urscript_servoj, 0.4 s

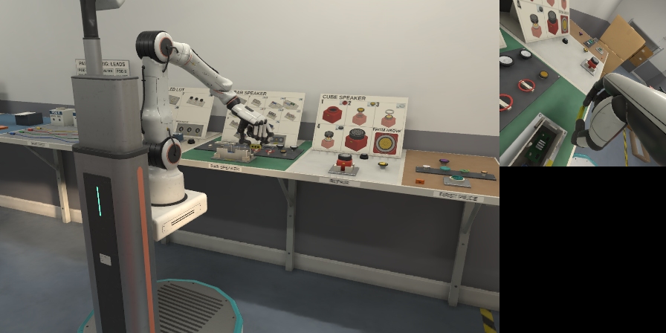R joints 2 -6 125 -65 70 81, 491 -154 80, 2 -5 -100, 19 -98 5, 22, tips 24 36 155, 24 96 156, 9 63 93, -14 59 83, -31 58 75. Torso joints 350. Base. Camera -1007 -927 493, 84 45 -29, 47 -88 0
servoj([0.0410, -0.1064, 2.1764, -1.1417, 1.2249, 1.4133])
rq_move(214)
set_thumb([0.024, 0.036, 0.155])
set_index([0.024, 0.096, 0.156])
set_middle([0.009, 0.063, 0.093])
set_ring([-0.014, 0.059, 0.083])
set_little([-0.031, 0.058, 0.075])
set_torso([0.350])
set_base([0.000, 0.000, 0.0000])

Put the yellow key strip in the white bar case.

servoj([-0.2185, -0.0496, 2.1183, -1.1451, 1.4758, 1.5415])
rq_move(242)
set_thumb([0.024, 0.042, 0.153])
set_index([0.025, 0.091, 0.155])
set_middle([0.009, 0.064, 0.090])
set_ring([-0.014, 0.061, 0.080])
set_little([-0.031, 0.059, 0.074])
set_base([0.000, 0.000, -0.0001])
